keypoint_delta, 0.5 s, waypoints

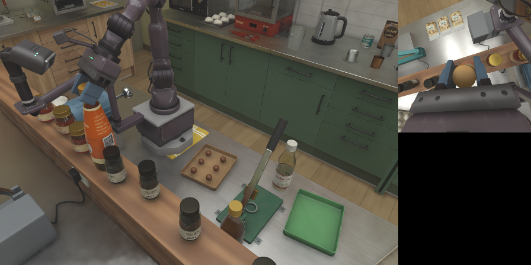R -272 352 577, -51 74 -44, -65 0 76, 37. Camera 832, 0 63 78, 100 -1 0

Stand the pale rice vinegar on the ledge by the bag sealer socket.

R505500505523499472478499526
